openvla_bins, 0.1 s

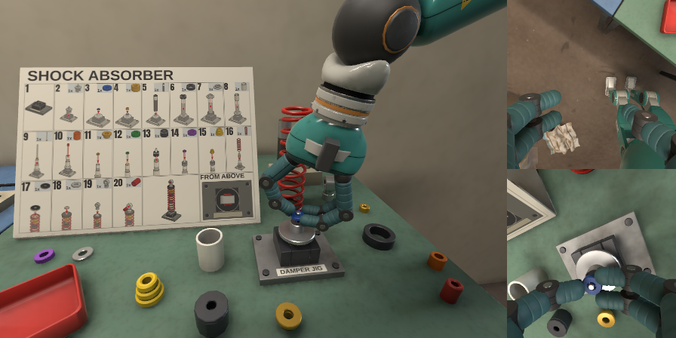R 61 68 331, -21 85 48, 94 31 -13, 8, tips 0 -15 129, 12 11 130, -12 11 130. L -367 13 -114, 0 91 42, 79 -25 56, 60, tips 0 39 145, 12 -38 146, -12 -38 146. Base. Head -38 25. Camera 276, 0 -91 -42

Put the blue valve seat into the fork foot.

128 130 129 128 128 128 9 128 128 128 128 128 128 128 128 128 128 128 128 128 128 128 121 128 128 128 128 128 128 128 128 128 128 128 128 128 128
